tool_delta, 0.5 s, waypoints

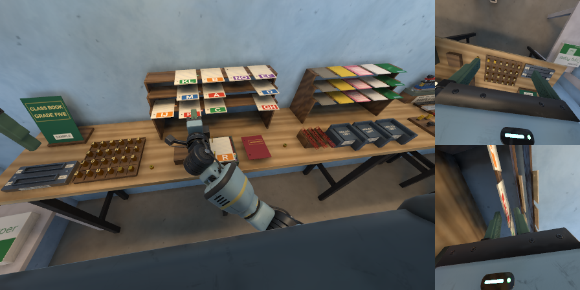R -88 349 448, -16 1 99, 0 -100 1, 28. L -407 201 170, 0 100 0, -99 0 -14, 110. Base. Head -8 49. Camera 1373, 0 76 65, 100 0 0

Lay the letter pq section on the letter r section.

R498498503500500500472 L500500500 B500500500 E500500
